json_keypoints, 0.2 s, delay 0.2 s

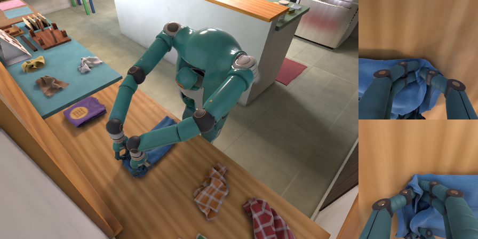R 576 -22 797, 0 4 -100, -99 -13 -1, 0, tips 0 -8 143, 12 8 144, -12 8 144. L 566 103 796, 0 -3 -100, 99 12 0, 0, tips 0 9 143, 12 -7 143, -12 -7 144. Base. Camera 789 613 1761, -46 -48 -74, -72 69 0
{"right": {"points": [575.4, -27.2, 917.1, 585.4, -20.5, 797.3, 565.6, -23.2, 797.1], "thumb": [0.0, -7.6, 142.6], "index": [11.5, 7.8, 143.9], "middle": [-11.5, 8.0, 144.4]}, "left": {"points": [565.2, 106.5, 916.3, 575.6, 103.7, 796.4, 555.7, 101.4, 796.4], "thumb": [0.0, 9.2, 142.7], "index": [11.5, -7.2, 143.5], "middle": [-11.5, -7.3, 143.7]}, "base": [0.0, 0.0, 0.000]}

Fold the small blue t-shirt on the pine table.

{"right": {"points": [572.0, -28.3, 914.1, 581.6, -21.6, 794.2, 561.3, -24.3, 794.2], "thumb": [0.0, 14.4, 130.0], "index": [11.5, -7.8, 136.8], "middle": [-11.5, -8.7, 136.2]}, "left": {"points": [561.3, 106.1, 913.1, 571.3, 103.3, 793.1, 551.5, 101.0, 793.2], "thumb": [0.0, -13.5, 129.6], "index": [11.5, 8.3, 136.3], "middle": [-11.5, 8.9, 136.5]}}
